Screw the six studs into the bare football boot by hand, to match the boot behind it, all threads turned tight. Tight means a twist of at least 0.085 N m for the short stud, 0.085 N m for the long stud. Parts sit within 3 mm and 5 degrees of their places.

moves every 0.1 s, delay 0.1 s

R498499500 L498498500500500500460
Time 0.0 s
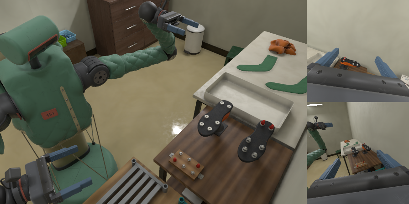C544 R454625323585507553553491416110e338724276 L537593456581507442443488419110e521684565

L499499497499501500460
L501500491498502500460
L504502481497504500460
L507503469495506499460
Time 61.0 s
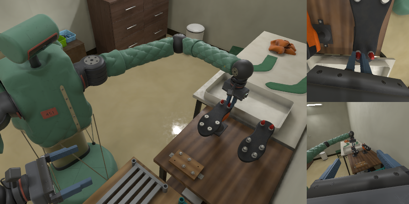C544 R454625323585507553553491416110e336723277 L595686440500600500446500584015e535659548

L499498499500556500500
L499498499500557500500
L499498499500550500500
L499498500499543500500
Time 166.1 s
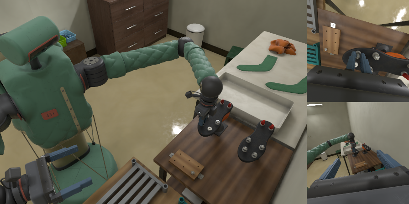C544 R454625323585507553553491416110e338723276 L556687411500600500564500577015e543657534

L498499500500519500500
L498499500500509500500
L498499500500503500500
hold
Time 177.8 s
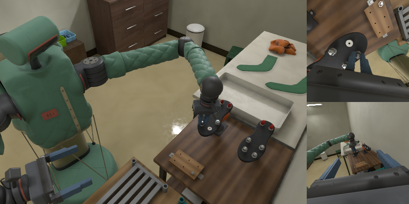C544 R454625323585507553553491416110e338724276 L556687411500600500400500507015e543657534

L499498500499558500500
L499498500499556500500
L499498500500557499500e502501495
L499498500500556499500
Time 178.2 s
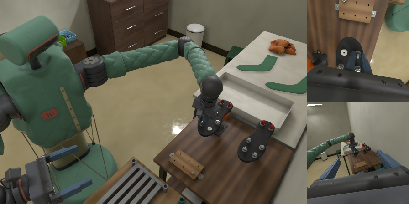C544 R454625323585507553553491416110e337723276 L556687411500600500437500578015e543657534

L499498500500556500500
L499498500500556500500e502499494
L499498500500557500500
L499498500500556499500
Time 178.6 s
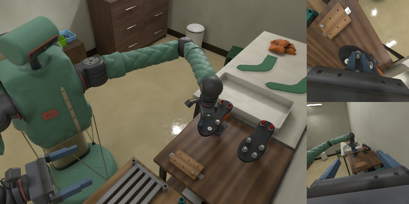C544 R454625323585507553553491416110e338724276 L556687411500600500513500599015e543657534

L499498500500550499500
L499498500500541500500
L499498500500530500500
L499498500500520500500e502499495
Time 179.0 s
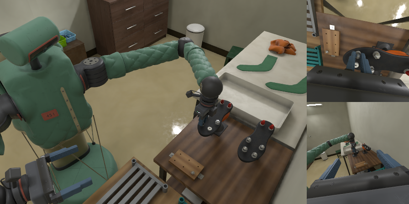C544 R454625323585507553553491416110e338724276 L556687411500600500574500567015e543658534

L499498500500509499500
hold
L499498500500500500500
hold
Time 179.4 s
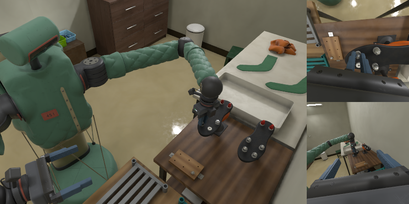C544 R454625323585507553553491416110e338724276 L556687411500600500585500553015e543657534

hold
L499498500500495499510
L499498500500487499509
L499498500500476500500
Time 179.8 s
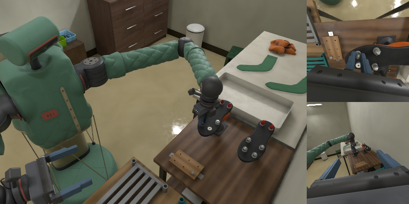C544 R454625323585507553553491416110e338724276 L556687411500600500583500556025e543657534

L498498500499465500500
L498498500500455500500e502498495
L498498500500447500500
L499498500500444500500
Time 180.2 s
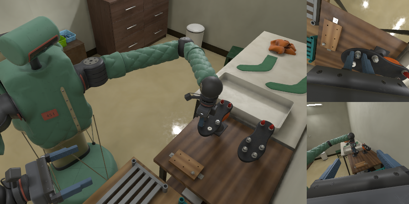C544 R454625323585507553553491416110e338724276 L556687411500600500542500591024e543657534

L499499500500443500500
L499498500500443500500e501497497
L498498500500444500500
L498497501500443500500
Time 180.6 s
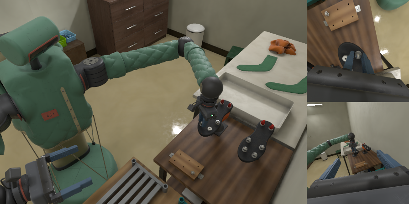C544 R454626323585507553553491416110e338724276 L556687411500600500463500593024e543656534

L499498500500444500500
L499498500500444499500
L499498500500443499500e502497495
L498498500500443500500
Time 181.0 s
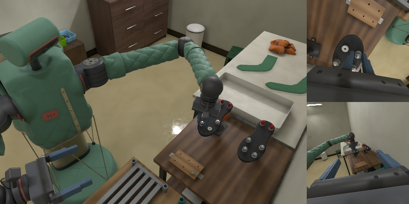C544 R454625323585507553553491416110e338724275 L556687411500600500412500547024e543657534

L498498500499442500500
L498499501500444500500
L499499501500444500500
L499498500500443500500e502499495
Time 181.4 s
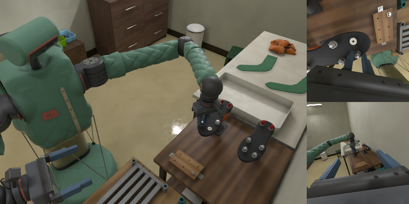C544 R454625323585507553553491416110e338724276 L556687411500600500409500458024e543656534

L499498500500443500500
L498498500500444500500
L498498500500444500500e502499495
L499498500500443500500
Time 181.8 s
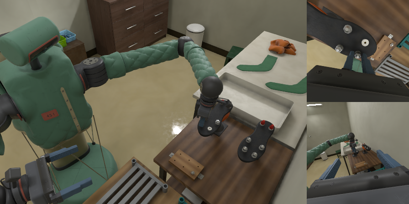C544 R454625323585507553553491416110e338724276 L556687411500600500469500405024e543656534

L499498500500444500500
L499499500500443500500e502499495
L499498500500444500500
L498498501500450500500
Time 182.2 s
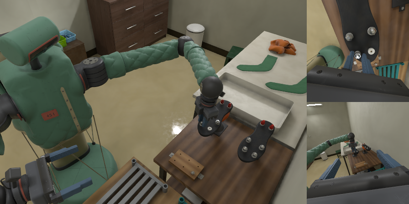C544 R454625323585507553553491416110e338724276 L556687411500600500547500412024e542656534

L498498501500458500483
L499498500500470500500e502498494
L499498500500482500500
L499498500500496500500
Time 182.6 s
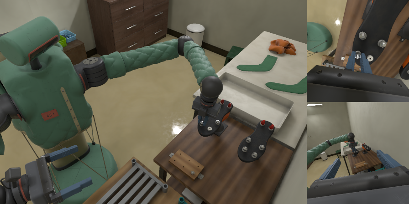C544 R454625323585507553553491416110e338724276 L556687411500600500584500446016e542655534

L499498500500509500500
L499498500500523499500
L499498500500535499500
L499498500500546500500e502499495
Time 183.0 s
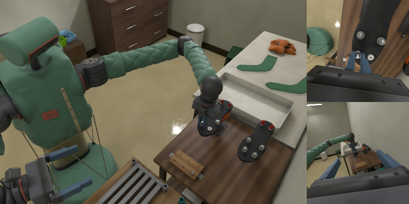C544 R454625323585507553553491416110e338724276 L556687411500600500574500433015e542655534

L499498500500554500500
L499498500500556499500
L499498500500556499500
L499498500500557499500e502499495
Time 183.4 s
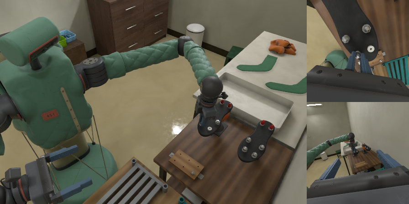C544 R454625323585507553553491416110e338724276 L556687411500600500508500400015e542655534

L499498500500557500500
L499498500500557500500
L499498500500557500500
L499498500500557499500e502500495
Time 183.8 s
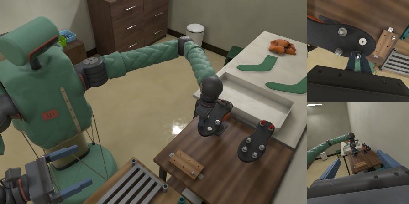C544 R454625323585507553553491416110e338724276 L556687411500600500434500425015e543656534

L499498500500557499500
L499498500500557500500
L499498500500557500500
L499498500500557500500e502501496
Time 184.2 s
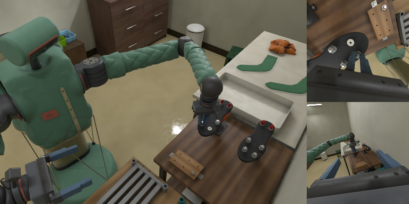C544 R454625323585507553553491416110e338724276 L556687411500600500400500497015e543656534

L499498500500557500500
L499498500500556500500
L499498500500557500500e502499495
L499498500500557500500
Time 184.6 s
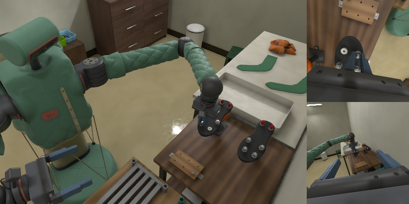C544 R454625323585507553553491416110e338724276 L556687411500600500429500571015e543657534

L499498500499556500500
L499498500500557500500
L499498500500557499500e502500495
L499498500500557499500
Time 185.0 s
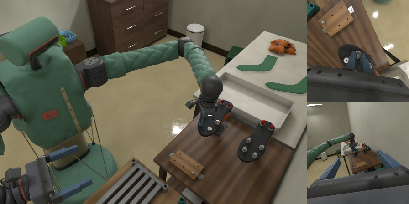C544 R454625323585507553553491416110e338724276 L556687411500600500503500600015e543657534

L499498500500555500500
L499498500500549500500
L499498500500542500500
L499498500500530499500e502499495
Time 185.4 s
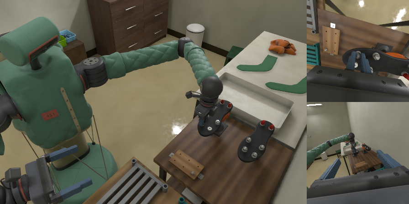C544 R454625323585507553553491416110e338724276 L556687411500600500570500572015e543657534

L499498500500519499500
L499498500500509500500
hold
hold
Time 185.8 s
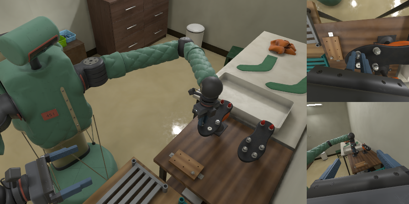C544 R454625323585507553553491416110e338724276 L556687411500600500585500552015e543657534

L499498500499494500510
L499498500499487500509
L499498500500476499500
L498498500500465500500
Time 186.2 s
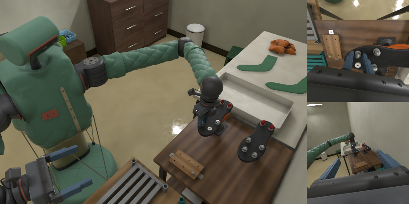C544 R454625323585507553553491416110e338724276 L556687411500600500578500562024e543657534

L498498500500454500500e502499495
L499498500500447500500
L499498500500444500500
L498499500500444500500e502499495
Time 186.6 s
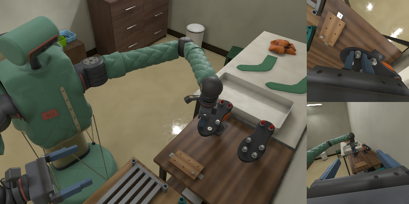C544 R454625323585507553553491416110e338724276 L556687411500600500522500598024e543657534

L498499500500444500500
L499498500500445500500
L499498501500444500500e501498497
L499498500500443500500
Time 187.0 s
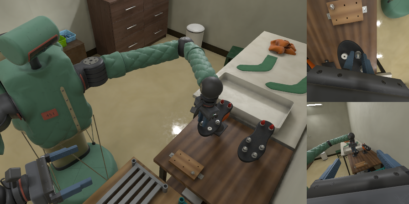C544 R454625323585507553553491416110e337724276 L556687411500600500454500589024e543657534

L498497500500443500500
L498498500500443500500
L498498501500443499500
L499498500500444499500e502498495
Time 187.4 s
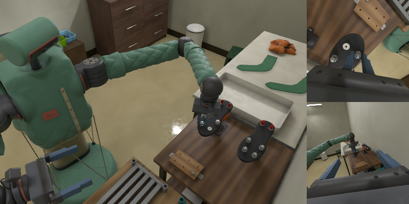C544 R454625323585507553553491416110e338724276 L556687411500600500401500517024e543656534

L499498500500444500500
L499498500499444500500
L498499500500443500500
L498498500500443500500e502498495
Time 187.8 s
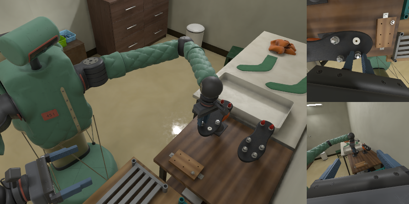C544 R454625323585507553553491416110e338724276 L556687411500600500420500441024e543656534

L499498500500443500500
L499498501500443500500
L499499501500443500500
L499498500500443500500e502498495
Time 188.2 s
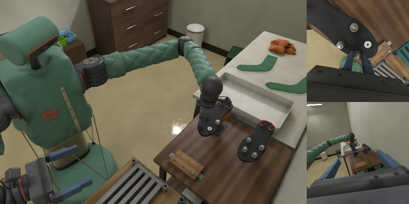C544 R454625323585507553553491416110e338724276 L556687411500600500478500402024e542656534

L498498500500443500500
L498498500500445500500
L498498500500451500500
L499498500500458500483e502498494
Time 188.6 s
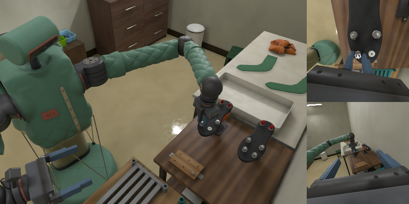C544 R454625323585507553553491416110e337724276 L556687411500600500563500422024e542655534

L499498500500470500500
L499498500500482500500
L499498500500496500500
L499498500500509500500
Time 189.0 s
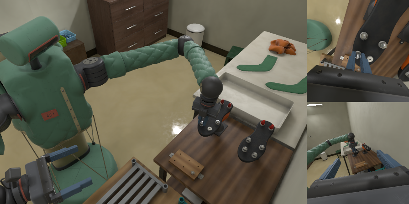C544 R454625323585507553553491416110e338724276 L556687411500600500587500451015e542655534

L499498500500523499500
L499498500500535499500
L499498500500546500500e502500495
L499498500500553500500
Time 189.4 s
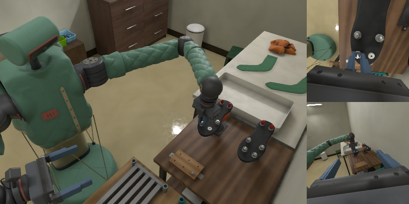C544 R454625323585507553553491416110e338724276 L556687411500600500563500422015e542655534

L499498500500557499500
L499498500500557499500e502500495
L499498500500556500500
L499498500500556500500
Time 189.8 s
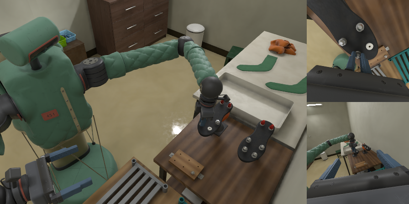C544 R454625323585507553553491416110e338724276 L556687411500600500487500401015e543656534

L499498500500556500500e502500496
L499498500500558500500
L499498500499558500500
L499498500499557500500
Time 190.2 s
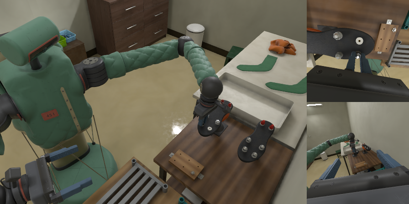C544 R454625323585507553553491416110e338724276 L556687411500600500419500442015e543656534

L499498500500556499500e502500495
L499498500500556499500
L499498500500557500500
L499498500500556500500
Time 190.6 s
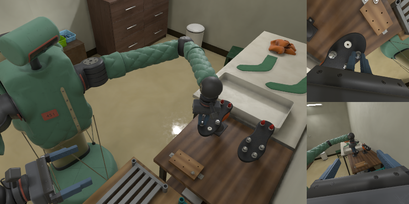C544 R454625323585507553553491416110e338724276 L556687411500600500400500509015e543656534

L499498500500557500500e502499495
L499498500500557500500
L499498500500558500500
L499498500500556500500
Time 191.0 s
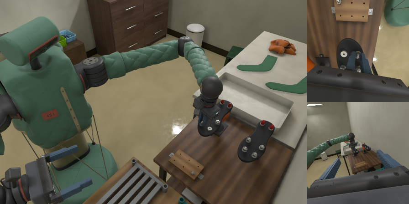C544 R454625323585507553553491416110e338724276 L556687411500600500447500585015e543656534

L499498500500550500500
L499498500500542499500e502499495
L499498500500531499500
L498498500500519500500
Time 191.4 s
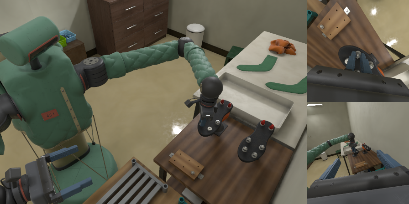C544 R454625323585507553553491416110e338724276 L556687411500600500510500599016e543657534

L498498500500510500500
L498498500500504500500
hold
hold
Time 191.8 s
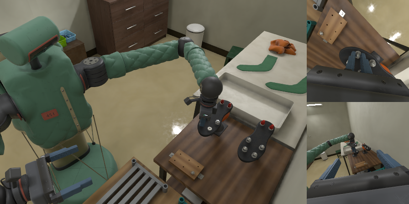C544 R454625323585507553553491416110e338724276 L556687411500600500522500597016e543657534

L499497500500501500511
L499496500
L498493500
L498490500
L498482499500498500500
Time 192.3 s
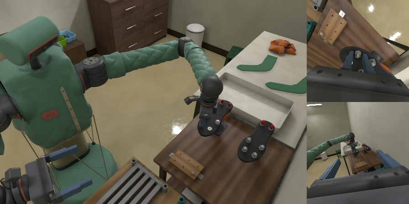C544 R454625323585507553553491416110e338724276 L556686411500600500523500597027e543657534

L497475495500496500500
L494474483500489500500
L490477469500481500500e513488463
L486483454500471500500e516487450
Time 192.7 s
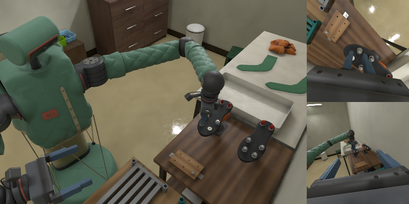C544 R454625323585507553553491416110e338724276 L555678408500600500516500599027e544655530

L483490445500464499500e516487443
L482500441500460500500e515492440
L482509443500459500500e512495442
L484523449499460500500e509501449
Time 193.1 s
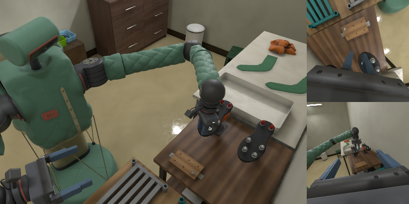C544 R454625322585507553553492416110e338724276 L550674387500600500469500595027e551649509

L486535457499461499500e506505457
L491546471499461500500
L494553482499462500500
L497554492499469500500
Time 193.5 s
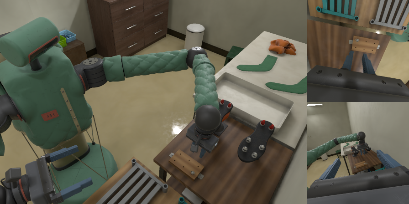C544 R454625323585507553553491416110e338724275 L545688369500600500423500563027e554651493

L498549498500479500500
L499538501500489500500
L499526501e501510497
L499516500e500505496
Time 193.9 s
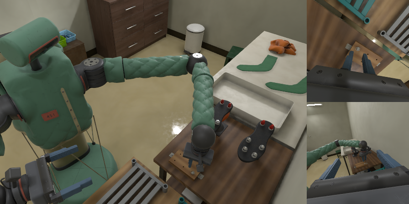C544 R454625323585507553553491416110e338724275 L545709366500600501406499534027e554659492

L498509500
L499505500
L499499499
L499500501
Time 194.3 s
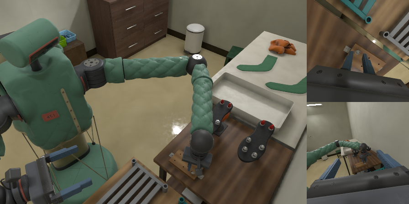C544 R454625322585507553553491416110e339724275 L545714366500600500406500534027e554660492

hold
hold
hold
hold
Re497501504 L499505500e501499494
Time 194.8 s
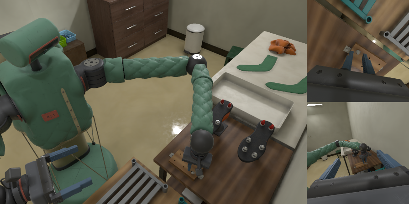C544 R454625323585507553553491416110e338724275 L545715366500600500406500534027e554660493

L499511500
L498512500
L498511501
L499506500
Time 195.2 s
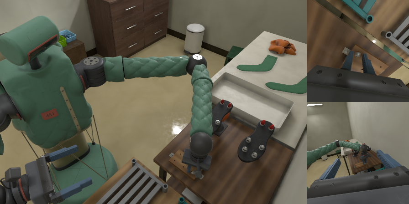C544 R454625323585507553553491416110e337723276 L544719366500600500406500534027e554660492

L499502500
hold
L499498500500500499479
hold
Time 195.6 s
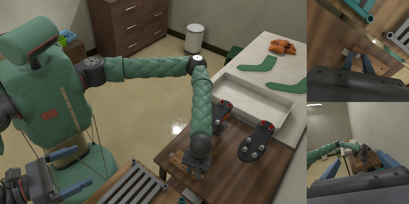C544 R454625323585507553553491416110e337723276 L545721366500600500406500534027e554661492

hold
hold
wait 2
L499493501
L499485501
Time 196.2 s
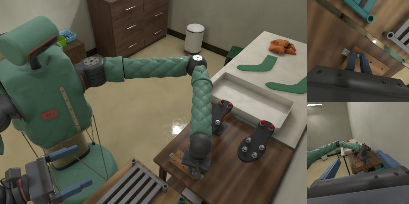C544 R454625323585507553553491416110e337723276 L545721366500600500406500534015e554661492

L498471500
L498460500500496500500
L498451500500481500500
L499449501500465500500e500482495
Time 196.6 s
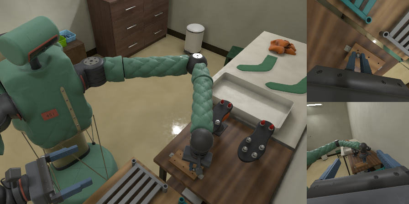C544 R454625323585507553553491416110e337723276 L545711366500600500405500532015e554658493

L500452503500452500500e499479494
L502455505500444500500e499482498
L504460508500442500500e499487501
L506460512500441500500e498485504
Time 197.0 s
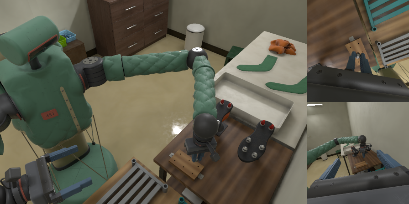C544 R454626323585507553553491416110e337723276 L545692368500600500405500470015e554650493

L508465519500440500500e497487510
L511471524500442500500e497493515
L514476529500441500500e496494522
L516484533500441500500
